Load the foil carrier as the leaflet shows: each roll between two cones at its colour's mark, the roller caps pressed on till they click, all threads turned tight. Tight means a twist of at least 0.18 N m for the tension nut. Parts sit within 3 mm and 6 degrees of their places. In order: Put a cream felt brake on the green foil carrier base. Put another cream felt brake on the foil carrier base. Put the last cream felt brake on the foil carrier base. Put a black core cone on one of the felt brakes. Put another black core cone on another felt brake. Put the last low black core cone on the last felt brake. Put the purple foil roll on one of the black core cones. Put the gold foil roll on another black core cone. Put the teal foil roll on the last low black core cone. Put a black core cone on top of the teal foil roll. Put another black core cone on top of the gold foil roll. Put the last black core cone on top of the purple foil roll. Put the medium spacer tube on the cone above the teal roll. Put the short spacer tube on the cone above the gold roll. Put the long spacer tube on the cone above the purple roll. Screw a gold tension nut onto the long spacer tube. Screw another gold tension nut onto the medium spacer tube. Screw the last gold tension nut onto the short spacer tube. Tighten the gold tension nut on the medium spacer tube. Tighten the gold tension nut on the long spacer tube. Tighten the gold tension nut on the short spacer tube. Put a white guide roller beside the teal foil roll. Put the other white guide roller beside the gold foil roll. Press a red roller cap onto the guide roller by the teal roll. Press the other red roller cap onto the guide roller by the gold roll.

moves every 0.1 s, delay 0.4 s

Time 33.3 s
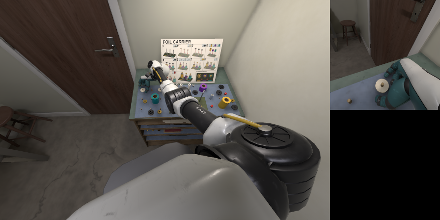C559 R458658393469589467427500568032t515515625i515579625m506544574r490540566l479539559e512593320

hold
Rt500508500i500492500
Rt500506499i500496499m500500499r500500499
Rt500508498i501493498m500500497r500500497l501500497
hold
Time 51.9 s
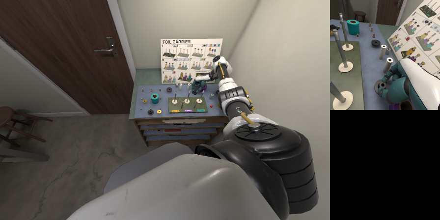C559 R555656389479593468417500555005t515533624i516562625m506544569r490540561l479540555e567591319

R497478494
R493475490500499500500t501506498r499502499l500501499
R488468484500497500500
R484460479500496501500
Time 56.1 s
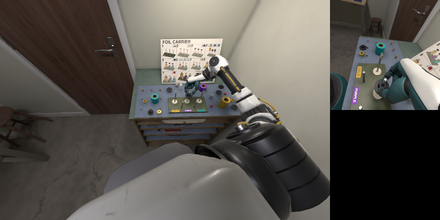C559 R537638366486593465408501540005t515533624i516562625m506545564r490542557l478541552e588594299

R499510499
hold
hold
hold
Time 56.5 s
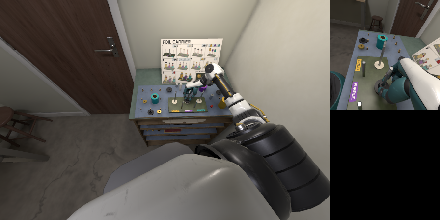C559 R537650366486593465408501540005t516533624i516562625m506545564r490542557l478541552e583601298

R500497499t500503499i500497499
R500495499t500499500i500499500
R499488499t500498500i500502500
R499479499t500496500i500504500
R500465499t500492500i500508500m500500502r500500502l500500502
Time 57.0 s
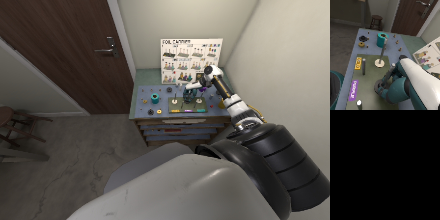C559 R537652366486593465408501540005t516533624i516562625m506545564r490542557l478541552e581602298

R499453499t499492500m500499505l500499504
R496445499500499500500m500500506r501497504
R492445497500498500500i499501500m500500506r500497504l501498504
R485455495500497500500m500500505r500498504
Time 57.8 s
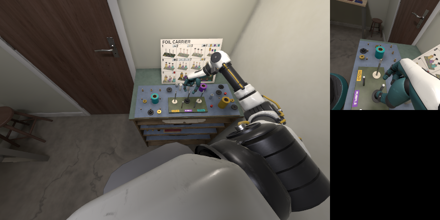C559 R536628366487593466408501538019t516523624i516571625m506544570r490540561l478540556e591590300

R448509483500497500500r500501501
R448516483500497500500r500501501
R448519483500497500500
R451523483500497500500
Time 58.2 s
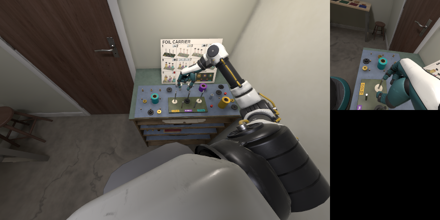C559 R523618362487593465406501535019t515523624i515571625m506544574r490539565l479539559e585594303

R452525484500497500500
R453529484500496500500
R456531485501496500500
R462535487501497500500
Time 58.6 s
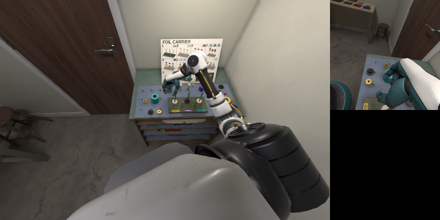C559 R503625355489593464405500531019t515523624i515571625m506544574r490540566l479539560e563611301

R470535489501498500500
R482530492500498500500
R492521496
R498511499
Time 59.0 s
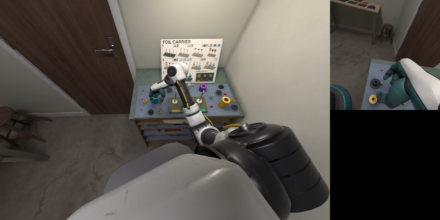C559 R484637349490592463403500526019t515523624i515571625m506544574r490540566l479539560e538620293

R499503499501500500500
hold
hold
hold
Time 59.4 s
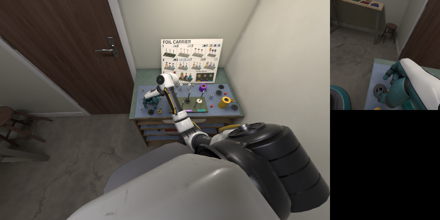C559 R476650347491592462403500523019t515523624i515571625m506544574r490540566l479539560e528622288

R500505499
R500512498
R500514498
R499510499
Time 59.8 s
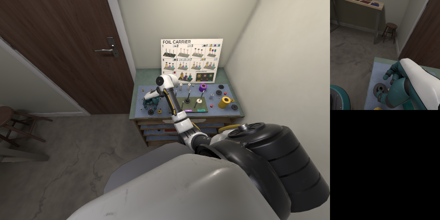C559 R475651347491593463403500523019t515523624i515571625m506544574r490540566l479539560e528622288

hold
R500501499
hold
hold
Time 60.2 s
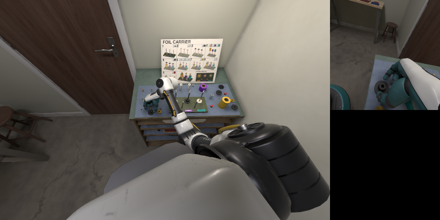C559 R475655346491593463403500523019t515523624i515571625m506544574r490540566l479539560e528623287

R499498499t499505500i500495500
Rt500511500i501489500
Ri501489500
Rt500502500i500497500
Rt500503499i500496499m500500499r500500499l500500499
Rt501505498i501494498m500500497r500500497l501500497
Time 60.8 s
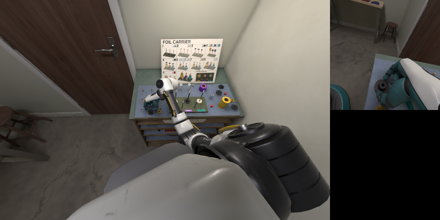C559 R476656346491593463403500523018t515524624i515570625m506544574r490540566l479539560e528623286

Rt500506498i501493498
Rt500506499m500500497r500500497
Rm500500497r500500497l501500497
Rm500500497
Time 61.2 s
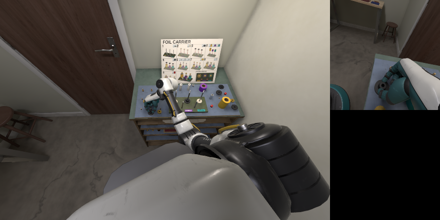C559 R475656346491593463403500523007t515530624i515562625m506544574r490540566l478539560e528623286

Rm500500497r500500497
R500498499m500500497l500501498
R500494499
R500490499m500500497r500501498
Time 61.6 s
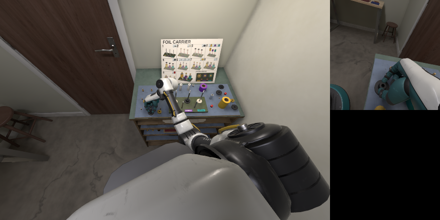C559 R475656346491593463403500523006t515531624i516561625m507544570r490540562l479539556e528623286

R499485499
R499482499t501507498r500501499l500501499
R501476500500501500500
R505471502r499501499
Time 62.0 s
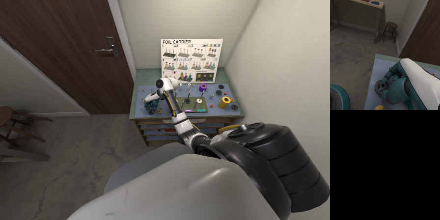C559 R476656346491593463403500523006t515532624i516561625m507544567r490540559l479540553e528623286

R514464506500503500500
R523461510500504500500
R532462514500505500500
R536465517499504500500
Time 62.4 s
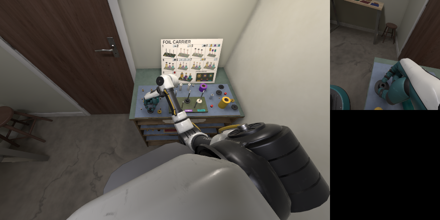C559 R476649346491593463403500524005t515532624i516561625m507544564r490541558l479541552e528622288

R540468519499504500500
R541471519500505500500
R542474520500505500500
R542478520500505500500
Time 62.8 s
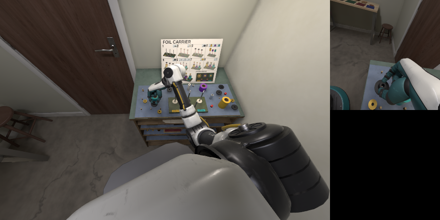C559 R484634351489593464404500529005t515532624i516561625m507544564r490542557l478541552e539620294

R539485518500504500500
R533493514500504500500
R521502509
R510508504
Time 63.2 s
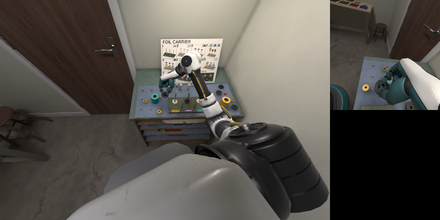C559 R501623359487593465406500535005t515532624i516561625m507544564r490542557l478541552e560610303

R503507501
hold
hold
hold
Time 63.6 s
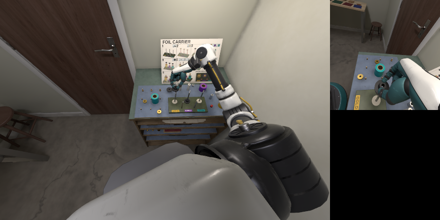C559 R514620365485593465408500540005t515532624i516561625m507544564r490542557l478541552e574601305

R500502498
R500505497
R499507498
R498507499
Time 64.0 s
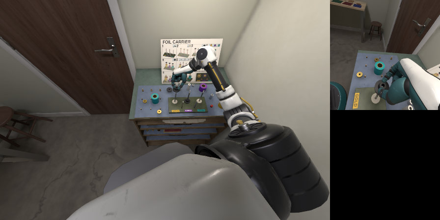C559 R516622366485593465408500540005t515532624i516561625m507544564r490542557l478541552e575602305

R499510499t502506499r500501500
R499515499
R499522499
R499526498
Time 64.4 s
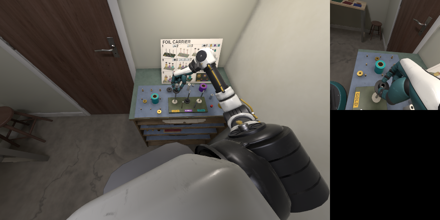C559 R516625366485593465408500539005t515532624i516561625m507544564r490542557l478541552e574602304

R499529498
R499530499
R499530499
R500528498
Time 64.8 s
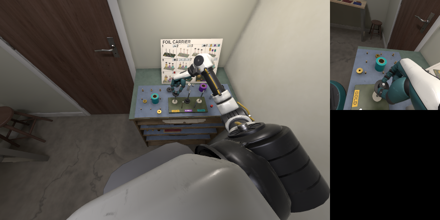C559 R516632366485593465408500539005t516532624i516561625m507544564r490542557l478541552e572605302

R500523499
R499518499
R499510499
hold
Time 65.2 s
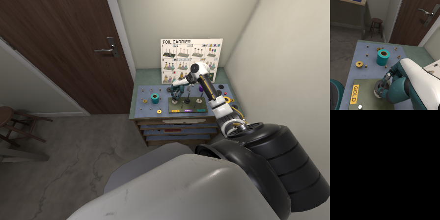C559 R516645366485593465408500539005t516532624i516561625m507544564r490542557l478541552e568609299

hold
R499498499t500505499i501495499
R499496499t500502500i500498500
R499490499499501500500t500499500i500501500
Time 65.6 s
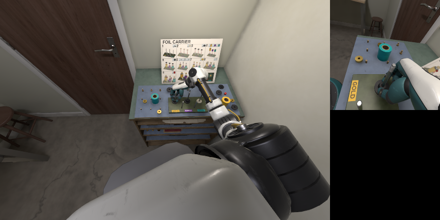C559 R516652366485593465408500539005t516532624i516561625m507544564r490542557l478541552e566611298

R500483500500503500500t501497500i500503500
R500473502500508500500t501495500i500505500
R502465505500513500500t500492500i500508500m500499504r500498503l500498502
R507463511500517500500t499494500i499506500m500500504r500497504l501498503
R513466516500519500500m500500506r500499506l500499505
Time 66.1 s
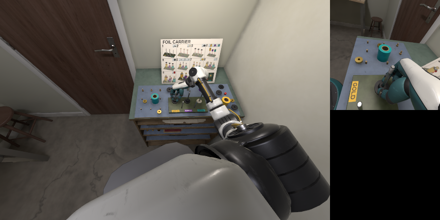C559 R516650366485592465409500540007t516531625i516562625m507544564r490542557l478541552e566611298

R520473521500519500500i500502500m499500506
R526481523500519500500i500501500m500500502r500501503l500500503
R531488524500519500500m500500502r500500502
R533494522500519500500m500500502r500500502l501500502
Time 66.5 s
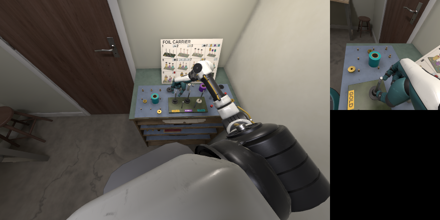C559 R517637370479593469418500557018t516524625i515570625m507544568r490540561l479539555e574607298

R534498520500519500500
R536502519500520500500r500500501
R536503517501519500500
R537505517501519499500
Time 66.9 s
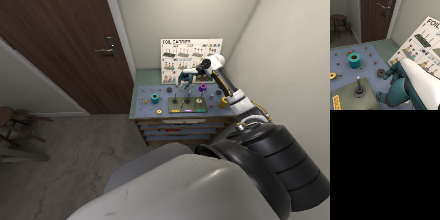C559 R528630379471592475436501577019t516523625i515571625m507543572r490541565l478539558e584599299

R537506516500519499500
R536508514500519500500
R536509513501519500500
R537509512501519499500
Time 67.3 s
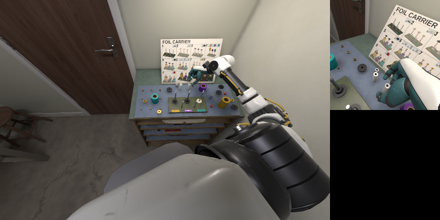C559 R543631388465592484460500592019t516523625i515571625m506543574r490541566l479539560e593591297

R537509511500520499500
R537509511500519500500
R537511510500519500500
R537511509500519499500
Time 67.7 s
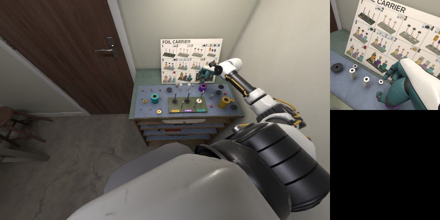C559 R558635394462592494486500599019t516523625i515571625m506543574r490541566l479539560e598587294

R537511507500519499500
R537511506500519499500
R538512504500520499500
R537512504501520500500
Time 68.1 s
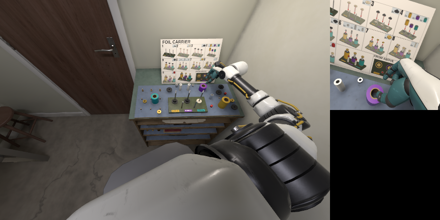C559 R574640400462592504514501599019t516523625i515571625m506543574r490541566l479539560e599586293

R538512502501519500500
R536511499500518499500
R530509496500514499500
R523507495500510499500
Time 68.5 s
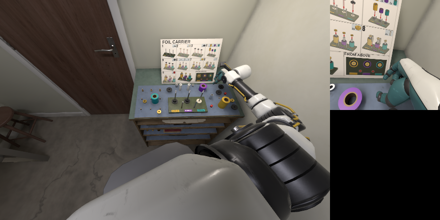C559 R590645403465593514540501592019t516523625i515571625m506543574r490541566l479539560e598589292

R513504496
R504500497
hold
hold
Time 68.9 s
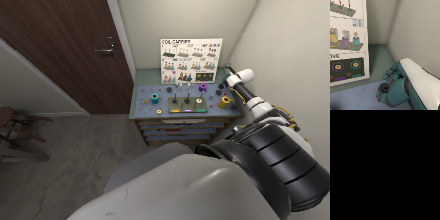C559 R605650403469593522560501580019t516523625i515571625m506543574r490541566l479539560e596591292

hold
R499498499500501500500
R498502499
R498508500500500500500
R498511500
